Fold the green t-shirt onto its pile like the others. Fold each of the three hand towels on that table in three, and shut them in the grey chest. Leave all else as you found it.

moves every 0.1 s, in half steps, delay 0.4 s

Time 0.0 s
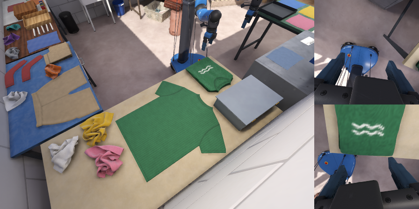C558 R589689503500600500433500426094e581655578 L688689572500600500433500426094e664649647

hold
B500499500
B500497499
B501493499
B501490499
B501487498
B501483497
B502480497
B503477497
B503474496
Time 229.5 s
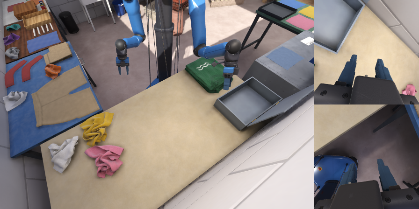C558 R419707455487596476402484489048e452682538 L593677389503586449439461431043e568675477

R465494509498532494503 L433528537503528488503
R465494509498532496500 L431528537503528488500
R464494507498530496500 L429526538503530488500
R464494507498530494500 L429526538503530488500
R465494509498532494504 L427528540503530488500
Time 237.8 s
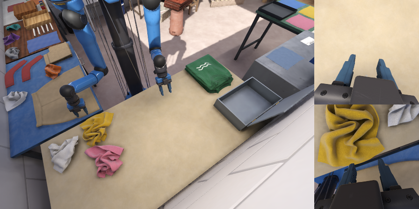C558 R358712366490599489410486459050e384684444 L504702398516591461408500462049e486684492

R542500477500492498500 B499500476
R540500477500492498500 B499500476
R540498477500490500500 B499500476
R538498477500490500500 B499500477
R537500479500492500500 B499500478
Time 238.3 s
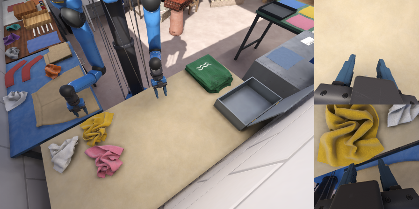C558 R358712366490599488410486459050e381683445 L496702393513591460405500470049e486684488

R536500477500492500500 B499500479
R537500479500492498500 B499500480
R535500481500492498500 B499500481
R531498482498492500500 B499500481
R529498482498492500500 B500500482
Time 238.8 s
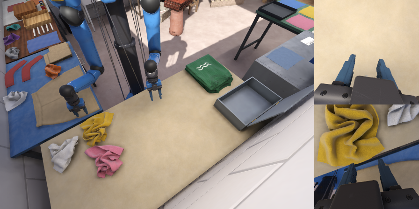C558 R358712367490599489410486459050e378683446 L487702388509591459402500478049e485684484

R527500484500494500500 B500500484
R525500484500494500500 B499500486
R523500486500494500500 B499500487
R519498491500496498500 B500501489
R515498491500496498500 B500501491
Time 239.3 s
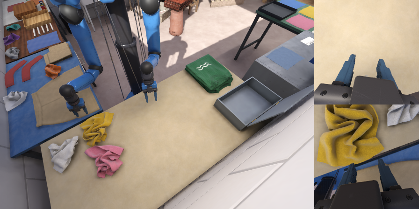C558 R358712366490599488410486459050e375682447 L478702384506591458401500486049e485684479

R513500491 B499500492
R512500493500498500500 B499499494
R506500498 B500500496
R502500500 B500500497
R502500500
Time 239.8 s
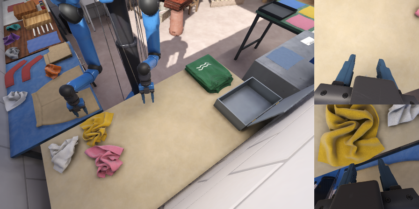C558 R358712366491599488410487459050e374682447 L474702382504591458400500490049e484684477

hold
hold
hold
R498502500500492500500 L490502501502506498500
R494504498502484500500 L478506502502512498500
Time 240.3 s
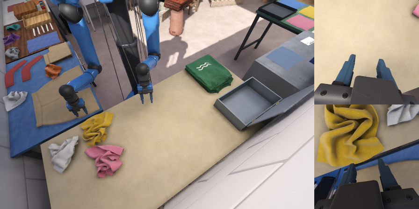C558 R358712367491599488409487460050e374682448 L472702381504591458400500492049e484684477

R492508499502478500500 L468510502504518496500
R490508497502470502500 L460512503506522494500
R490510497502468502500 L456514501506524494500
R490510497502468500500 L456514501506524496500
R490510497504466500500 L456514503506524496500
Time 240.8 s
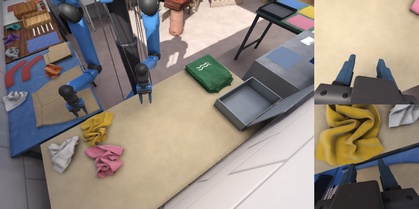C558 R357713366492599488414487450050e373682448 L468704382502591459400502500049e484684476

R490510497504466502500 L456512503506526496500
R490510497502468502500 L456514503508526493500
R490508497502468502500 L456514501506524494500
R490508497502468502500 L456512501506524496500
R488510499502468500497 L456512503506524496497
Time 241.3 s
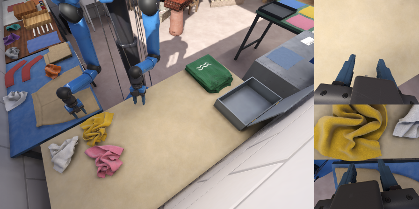C558 R354716366495599489435488425050e372682446 L456707382498593464403507523049e483684472

R488510499502468500500 L456512503506524494500
R490510497502466502500 L456514503506526494500
R490510497504466502500 L456514503506526496500
R490510499504468502500 L458512503506524496500
R490510499502468502500 L458512503508524493500
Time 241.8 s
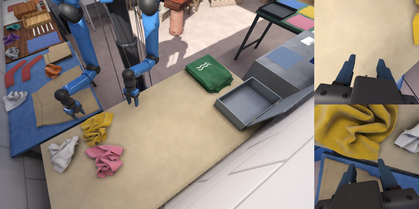C558 R351718365497599490461490409050e371681445 L444711383497595470412511546049e480683467

R490508497502468500500 L456514503506524494500
R488508497502468500500 L456514503506524496500
R488510497502468502500 L456512503506526496500
R490510499504468502500 L458512503506526496500
R490510499504466502500 L458514503506524496500
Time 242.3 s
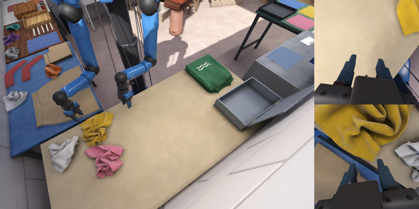C558 R348721364499600492492492401047e370681443 L432715384496597477426513566046e476683461

R488510497502466502500 L458514503506524494500
R488510497502468502500 L456512503506524494500
R488508497502468500500 L456512503506524494500
R490508499502468500497 L458512503506526496497
R490510499502468502500 L460512503506526496500
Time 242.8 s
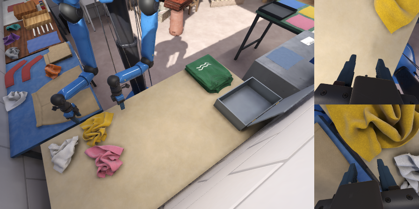C558 R345724363500600495524495403047e368680441 L420719384497598483444512582046e470681456

R488510499504468502500 L458512503506524494500
R488508497504468502500 L458512503506524494500
R490510497502468500500 L458512501506524496500
R492508499502474500500 L466510501506520496500
R494504500502482502500 L476506502504514498500
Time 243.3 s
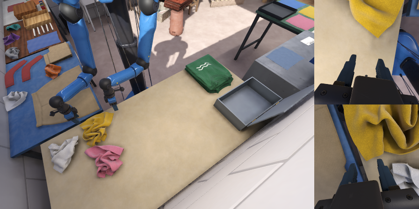C558 R342727363500600498550498413045e367680439 L410722385499599489464510593046e464679451

R496502500500490502500
R500500500 L498500502
L500500502500500500500
hold
L500500500500502500500
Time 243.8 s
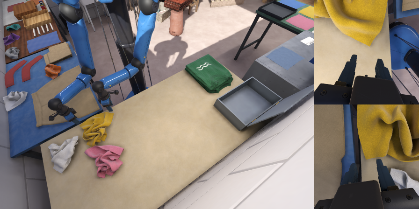C558 R339729362500600500569500427044e366679437 L401725385501600493481507598043e456675446

R500508498500500498500 L496510498500506500500
R500518498498498496496 L492522499500514500497
R500528498496496496500 L488536499500522500500
R500534498496496496494 L484544499498528500500
R498538496496496496500 L482548499498532500500
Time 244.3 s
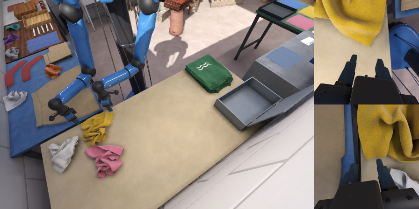C558 R339730362500600500569500428044e366679437 L400726386501600493484507598043e456675446

R498536496496496496500 L482548499500532500495
R500530498496496496500 L484538499500524502500
R500522498496498496500 L490526499498516502500
R500514500 L496518500498510500500
R500508500 L500512500
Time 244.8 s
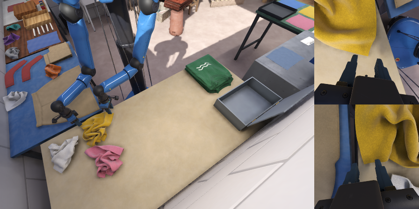C558 R339738361504600497571495430038e366679438 L396737385500600493507507599036e454674445

R500510500 L500510500
R500514500 L500514500
R500516500 L500516500
R500516500 L500514500
R500512500 L500512500
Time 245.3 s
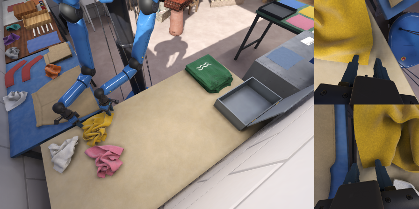C558 R339744361506600495572492431038e365679438 L394744385499600492518508598036e452673444

R500508500 L500508500
hold
hold
hold
R502502500500500500492 L500502498500500500494
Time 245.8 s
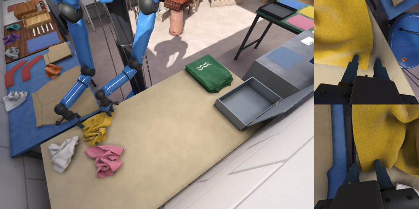C558 R339747361506600494572492431038e365679438 L394747385499600492518508598036e452673444

R502502500500500500486 L500502496500500500488
R504502498 L500502494498500500500
R504502496500500498490 L500502494498500500489
R506502496498500496490 L500502494496500500500
R506504496496500496490 L500502494496500500490
R504504496496500496500 L500502494494500500490
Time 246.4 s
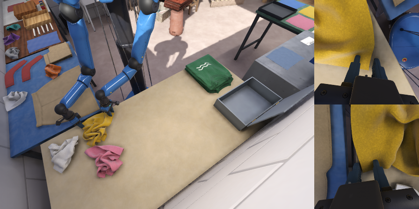C558 R339747360506600494572491431025e365679438 L394747384499600492518509598024e452672444

R504502496496500496497 L499504492494500502497
R506502496494500494500 L499504492492500503500
R506504496493500492500 L500504494490500501500
R504502496493500492500 L500502496490500501500
R504502498493500492500 L500502496490500503500
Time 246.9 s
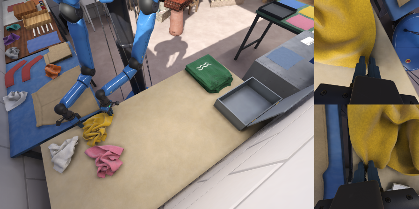C558 R341747359510599490572486432006e365679438 L394747383497599486518514597008e452673444

hold
R502502500
hold
hold
hold
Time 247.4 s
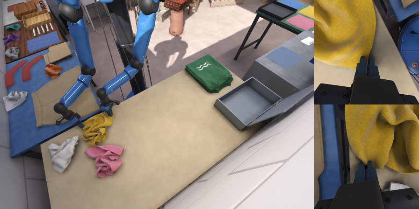C558 R342747358515598485571478433006e365679439 L394747382496598479518522596007e454674447

R500500500500506500500 L502502500500492498500
R500496500500512500500 L504498500500486498500
R502490500500518500500 L506490500500478500500
R504482500500524500500 L508482497502470500500
R506474502502526500500 L512476497502468500495
R508470501502526500500 L514470497500468500500
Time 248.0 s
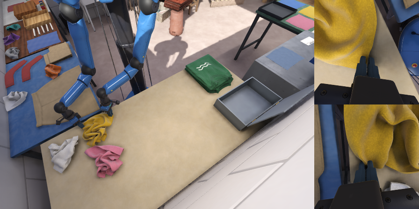C558 R342747358515598484568478430006e365680440 L394747381497598478513522597006e454674447

R510468501500526500500 L516468499500468500500
R510464503500526500500 L518464497500470500500
R510462505502526500500 L522462496502470500500
R514460505500524500500 L524460498502472500500
R527452506500518500500 L534452501
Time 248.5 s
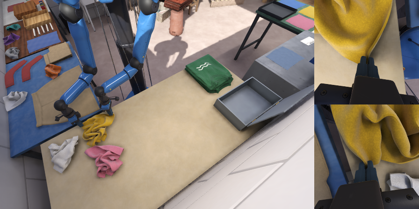C558 R343741358511598482551479417006e367680443 L397741381503598479487522597005e454674447

R539444511 L548444502
R553436514500504500500 L563436505500502500500
R565430515500506500500 L575432508500506500500
R569432513500506498500 L581432506498506498500
R569438509496504498500 L580436502496506496500
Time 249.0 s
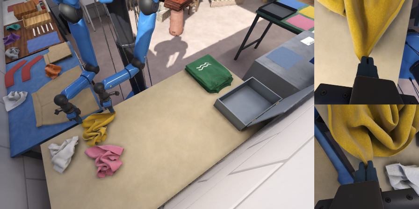C558 R348729360507598480533479408006e369682446 L404729380507598480467521592003e456676448

R571444505492504497500 L580442494492506495500
R572448501486506495500 L581448488486506495500
R574450496483506493500 L583450484484506495500
R576450492483506493500 L585450482481506493500
R577450488484506495500 L582450476481506493500
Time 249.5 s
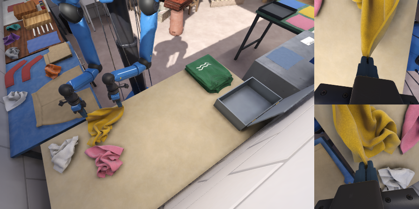C558 R368709363506597476528475407006e374683451 L427709381506597476472525593003e469680454

R575452486484506495500 L580452472481506493500
R571450481484506495500 L576450468484506495500
R568448477486504495500 L574448464486506495500
R568448473488504495500 L571448460486504495500
R568448469488504497500 L571448457486504497500
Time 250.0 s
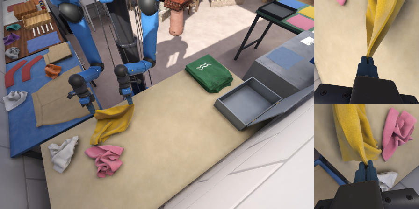C558 R389695361508591460521460411006e377683452 L450696375509591460479540589003e476682460

R566448465488504497500 L571446455488504497500
R566446465488504497500 L569444453488504497500
R562442465488504497500 L563444453488504497500
R555438464486506497500 L557440456486504497500
R549434464484504497500 L553432456484504497500
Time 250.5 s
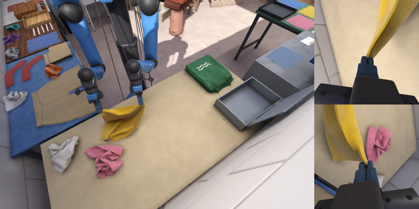C558 R406682354509586450516449416006e382681445 L468683366509586450484551585003e478682457

R546428466482502497500 L549428458482504495500
R542422467482502497500 L545422458480502496500
R540418467480502498500 L543418459480502498500
R538414467480502498500 L539414463480502498500
R534414469480502496500 L535414465480502498500
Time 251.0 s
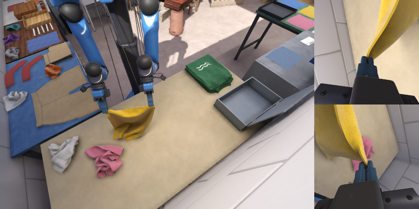C558 R423664343509577437511436424006e393675430 L485664352509578437489563577003e482678442

R528410472480502496500 L530410470480502498500
R524410476480502498500 L524410474480500498500
R520408478480500498500 L520408476480500498500
R519406481480500498500 L518406479480500498500
R517402483480500498500 L517402483480500498500
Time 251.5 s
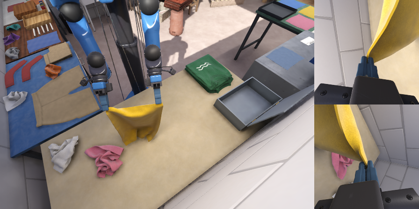C558 R432640334509564424508423436006e403667420 L496640341509564424492577564003e487671427

R515404485480500498500 L515404485480500498500
R509420487484500497500 L509420489482500497500
R506442494488500499500 L506442494488500497500
R502468498 L502468498494500498500
hold
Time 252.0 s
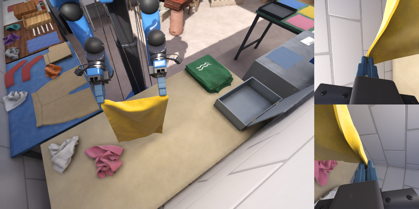C558 R438614329510548413506413452006e411656411 L501614336510549413494587549003e491661414

L500500500498500500500
L500500500
hold
hold
hold
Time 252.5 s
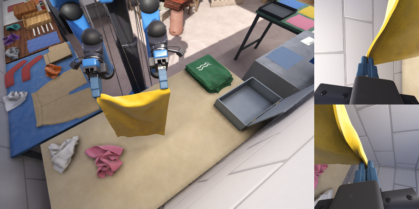C558 R438606328510544411505410456006e414653408 L502606335510544411495590544003e492657410

hold
hold
hold
hold
hold
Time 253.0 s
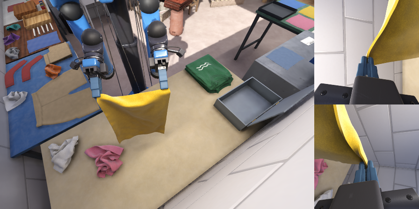C558 R438606328510544411505410456006e414653408 L502606335510544411495590543003e492657410

hold
hold
hold
hold
hold
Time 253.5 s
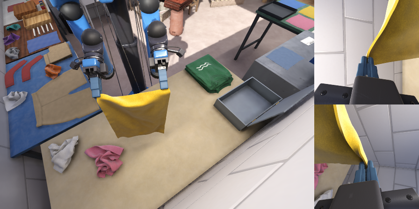C558 R438606328510544411505410456006e414653408 L502607335510544411495590543003e492657410

hold
hold
hold
hold
hold
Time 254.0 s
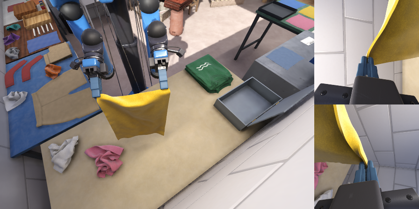C558 R438606328510544411505410456006e414653408 L502607335510544411495590543003e492657410

hold
hold
hold
hold
hold
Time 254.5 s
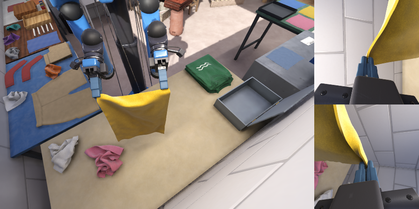C558 R438606328510544411505410456006e414653408 L502607335510544411495590543003e492657410

hold
hold
hold
hold
B500500503
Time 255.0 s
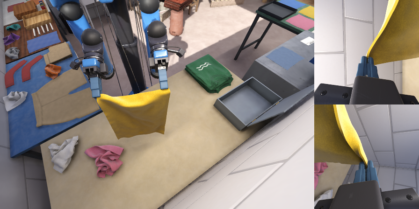C558 R438606328510544411505410456006e414653408 L502607335510544411495590543003e492657410

B500500514
B501500529
B501500542
B501501553
B501501563
B501501568
R500498502 B501501570
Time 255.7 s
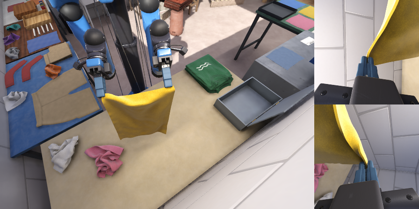C558 R448606328516544412508410457006e420653407 L510606339516544411493590543003e498657415

B501501569
B501500565
B501500557
B501500545
B501500532
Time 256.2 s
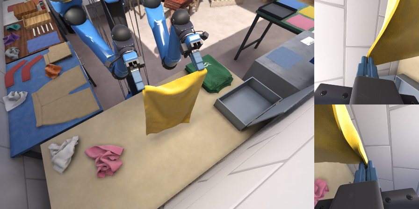C558 R488606338537544418518410460006e442653407 L546607364537544418482590540003e516657435

B500500518
hold
hold
hold
hold
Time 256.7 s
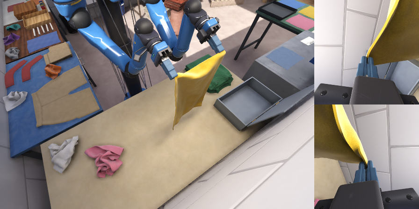C558 R514606350551544426525410464006e454653410 L567607386551544426476590536003e523657449

hold
hold
R495506488504500502500 L497506486502500502500
R490512471506502506500 L492512469506500506500
R485522455511502507500 L486522451513502509500
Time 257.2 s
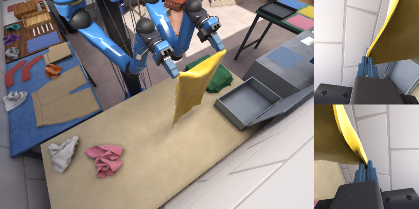C558 R514606350551544426525410464006e454653410 L566606386551544426476590536003e523657449

R480532443515502509500 L483532439515502511500
R480538441517502511500 L483536437515502511500
R480540445517502511500 L483538441517502511500
R482542449517502511500 L484542447517502511500
R482542453517502511500 L482544451515502511500
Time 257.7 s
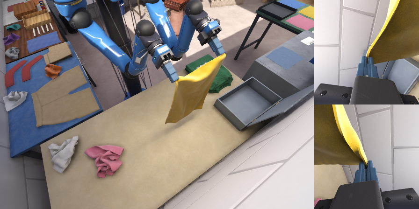C558 R512610343548551428528414458006e452651404 L565610379548551429471586542003e520655444

R480546453517502513500 L482548453517502511500
R478552454517500513500 L480550453519502513500
R479556455519500513500 L481556457519500513500
R481558465519500511500 L481558465519500513500
R483552489511500507500 L483552489
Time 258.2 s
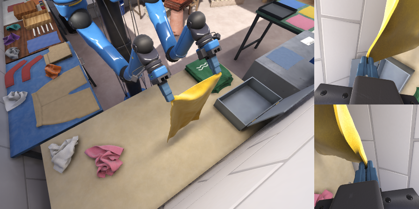C558 R507621329541565436535424445006e449649396 L561621364542565436464576554003e517651439

R481546517 L483544517
R473540544 L473540544
R466534559498500498500 L465536561
R463536561498500498500 L463536563498500498500
R462538557498500498500 L464538557
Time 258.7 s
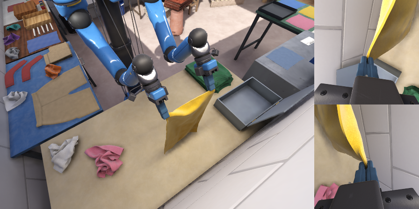C558 R502636319534578447542437435006e444648391 L556636354534578447458563565003e514649435

R466542551 L466542551
R468544549 L467544547
R470542548 L469542546
R470542548 L470542548
R470544548502500502500 L470544550502500502500
